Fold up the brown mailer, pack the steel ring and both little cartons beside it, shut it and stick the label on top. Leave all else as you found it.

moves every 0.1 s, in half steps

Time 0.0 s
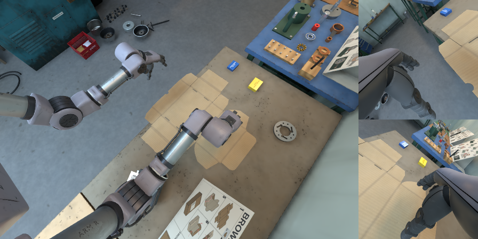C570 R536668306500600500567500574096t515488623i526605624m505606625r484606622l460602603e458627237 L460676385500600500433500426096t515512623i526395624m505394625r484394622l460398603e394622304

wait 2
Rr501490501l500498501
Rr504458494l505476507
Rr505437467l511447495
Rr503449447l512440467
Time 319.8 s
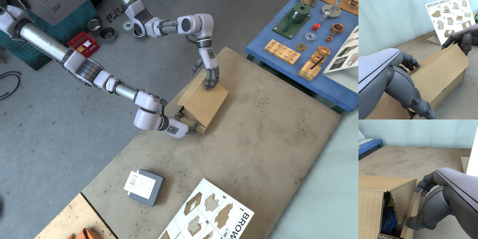C570 R499678315535578552577507437060t515509625i524585625m505584625r489540566l473537560e399640356 L515662360474591468442511580096t515509624i525400625m505394625r484393622l461401605e448646433

L503502496497500496500t500490500i500500501l501506503
L503504496497500496500t500495500l501505503
L501502496497500494500t500495500l501505502
L501504496495500493500t500495501i500505500m500502500r500501500l500499500
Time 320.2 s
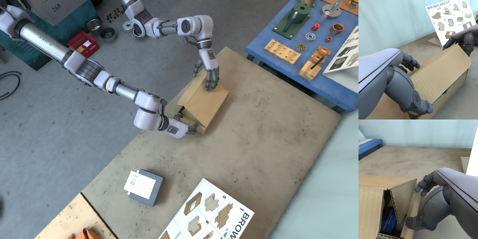C570 R499678315535578552577507437060t515509624i524585625m505584625r489540566l473537560e399640356 L516662359477591466442515580087t515500624i525400626m505394625r484393622l463408608e447646433

L502506498492500489500t500493501i499508501
L502506498490500485500t500494500m500503500l500498499
L500508498490500485500t500495500i500505500
L499508496490500485500t500495500i500505500m500502500l500501501
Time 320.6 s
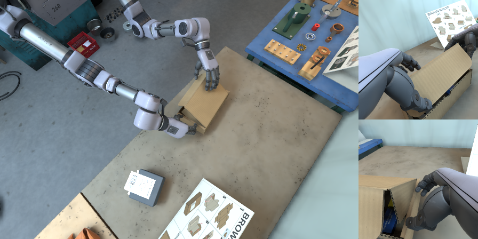C570 R499678315535578552577507437060t515509624i524585625m505584625r489540566l473537560e399640356 L517663358486591460444525579077t515494625i525406626m505397625r484394622l462407607e444649435

Rt499501500 L502506498492500487500t500495500i500505500m500504500l501502501
L502502498495500493500t500495500i500505500l501503501
L500502500t500495500i500505500m500503500l501503501
Lt500495500i500505500m500502500
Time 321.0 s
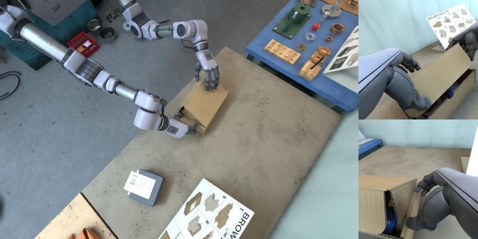C570 R499678315535578552577507437060t515509624i524585625m505584625r489540566l473537560e399640356 L517664357491590457446532578070t515490625i524409626m505401625r484394622l463410608e442651436

Lm500502500l500502501
L500500500500500498500t499496499i500505500m500503500
L502502498495500493500t499496499i500505500l500502501
L501504496490500487500t499496499i500506500m500502500l501502500
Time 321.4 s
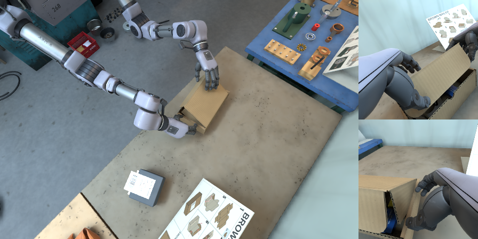C570 R499678315535578552577507437060t515509624i524585625m505584625r489540566l473537560e399640356 L517664357493589456447534577065t515488624i524412625m505404625r484394622l463411609e441651436

L501504496488500483500t500495500m500503500l501503500
L501504496488500483500t500494500i500505500
L503504496488500485500m500503500l500502500
Rt499501501 L503502496490498487500t500495500i500504500
